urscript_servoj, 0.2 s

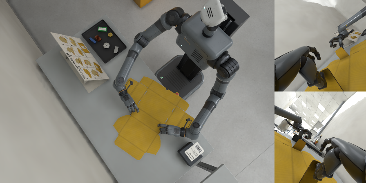R joints 37 24 -27 75 113 -53 -74, 625 39 89, 13 71 -69, 13 68 72, 26, tips 17 17 107, 27 76 109, 6 44 75, -13 40 67. L joints -1 17 16 109 87 -61 -61, 567 244 91, 51 -52 -69, -48 49 -73, 27, tips 17 -17 108, 27 -76 109, 6 -44 74, -13 -40 67. Torso joints 615. Base. Camera 736 195 1511, -14 -17 -97, -77 64 0
servoj([0.6507, 0.4252, -0.4743, 1.3046, 1.9782, -0.9293, -1.2995]) # right
rq_move(185) # right
set_thumb([0.017, 0.017, 0.107]) # right
set_index([0.027, 0.076, 0.109]) # right
set_middle([0.006, 0.044, 0.075]) # right
set_ring([-0.013, 0.040, 0.067]) # right
servoj([-0.0197, 0.2987, 0.2801, 1.8991, 1.5239, -1.0686, -1.0709]) # left
rq_move(184) # left
set_thumb([0.017, -0.017, 0.108]) # left
set_index([0.027, -0.076, 0.109]) # left
set_middle([0.006, -0.044, 0.074]) # left
set_ring([-0.013, -0.040, 0.067]) # left
set_torso([0.615])
set_base([0.000, 0.000, 0.0000])

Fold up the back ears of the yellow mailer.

servoj([0.6654, 0.4914, -0.6147, 1.4260, 1.8623, -0.7415, -1.1086]) # right
set_thumb([0.017, 0.016, 0.107]) # right
set_index([0.026, 0.076, 0.109]) # right
servoj([-0.0309, 0.2985, 0.1853, 1.9633, 1.3132, -0.9834, -0.9120]) # left
rq_move(185) # left
set_thumb([0.017, -0.016, 0.108]) # left
set_middle([0.006, -0.044, 0.075]) # left
set_ring([-0.013, -0.041, 0.066]) # left
set_base([0.000, 0.000, 0.0004])
